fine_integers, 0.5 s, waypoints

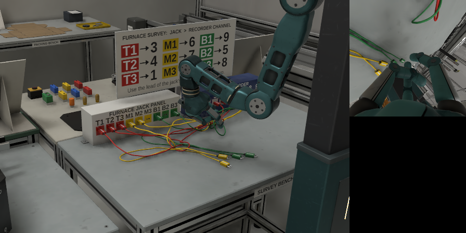R 344 49 88, -26 -63 -74, -34 -66 68, 22, tips 0 29 104, 12 7 152, -13 7 153. Base. Camera -776 1017 730, 76 -53 -39, -56 -82 3
34425,4871,8764,23422,-5398,-1559,2163,0,2871,10431,1223,706,15212,-1257,726,15271,0,0,0

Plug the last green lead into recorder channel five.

30896,381,5432,21813,-10375,-4115,2203,0,2976,10661,1231,711,15209,-1269,748,15310,15,0,-2
